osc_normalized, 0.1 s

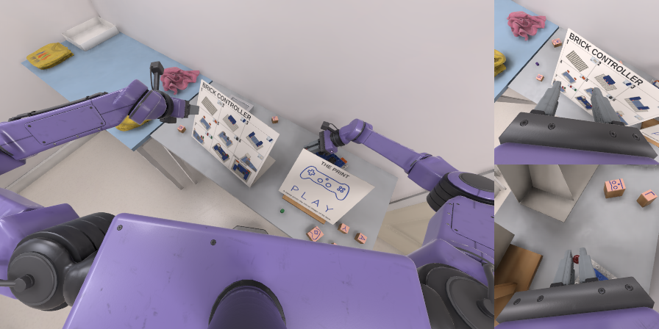R 553 -207 85, 0 64 -77, 100 2 1, 14. L 501 268 330, 66 -8 -74, -12 -99 0, 58. Base. Head 8 64. Camera 111 9 766, 43 6 -90, 14 -99 0

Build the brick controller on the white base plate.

[-0.017, -0.134, 0.009, 0.000, -0.001, -0.030, 0.99, 0.000, 0.000, 0.000, 0.000, 0.000, 0.000, -0.24, 0.000, 0.000, 0.000, 0.000, 0.000]
